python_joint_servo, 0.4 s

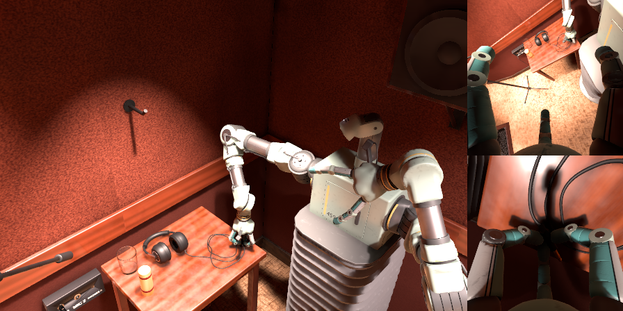R joints 56 92 -120 134 -160 57 -42, 148 -419 18, 0 0 -100, 2 -100 0, 10, tips 0 -11 131, 14 9 132, -10 4 130. L joints 106 31 -30 105 -93 117 -117, 313 67 683, 1 -78 -62, -100 0 -1, 142, tips 0 82 147, 71 -41 147, -71 -41 147. Torso joints 374. Camera 1081 485 1333, -58 -60 -55, -72 70 0
right.servo_j([0.982, 1.602, -2.099, 2.334, -2.786, 0.989, -0.741])
right.gripper.move(0.010)
right.move_thumb(0.000, -0.011, 0.131)
right.move_index(0.014, 0.009, 0.132)
right.move_middle(-0.010, 0.004, 0.130)
left.servo_j([1.850, 0.542, -0.517, 1.835, -1.625, 2.034, -2.047])
left.gripper.move(0.142)
left.move_thumb(0.000, 0.082, 0.147)
left.move_index(0.071, -0.041, 0.147)
left.move_middle(-0.071, -0.041, 0.147)
torso.move(0.374)

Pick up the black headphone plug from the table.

right.servo_j([0.951, 1.742, -2.036, 2.139, -2.465, 0.769, -1.526])
right.gripper.move(0.000)
right.move_thumb(0.000, -0.009, 0.130)
right.move_index(0.008, 0.003, 0.127)
right.move_middle(-0.006, 0.006, 0.128)
left.servo_j([1.853, 0.542, -0.520, 1.828, -1.625, 2.036, -2.053])
torso.move(0.372)
